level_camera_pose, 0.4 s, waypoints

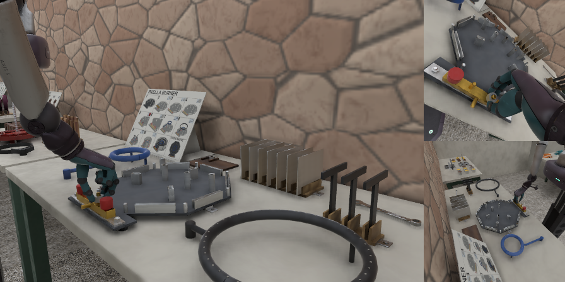R -288 308 791, 0 100 0, 74 0 68, 16, tips 15 31 124, 24 61 126, 6 62 125, -10 43 56, -22 42 51. Base. Camera 1189, 0 22 98, 100 2 0
R428577448500600500574500568016t500500500i500500500m500500500r500500500l500500500 B500500500

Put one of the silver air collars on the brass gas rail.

R428579448500600500573500569014t500500501i500499500m500500501r500499500
